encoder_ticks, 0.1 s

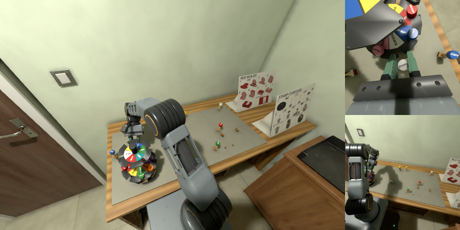R joints -17 37 87 21 91 27, 439 186 134, -61 18 -77, 28 96 0, 24. Torso joints 489. Base. Camera 18 136 674, 70 -27 -66, -37 -93 0
1853,2464,3034,2283,3089,2357,24,489,0,0,2048

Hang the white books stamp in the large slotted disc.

1852,2460,3040,2281,3087,2355,0,489,0,0,2048
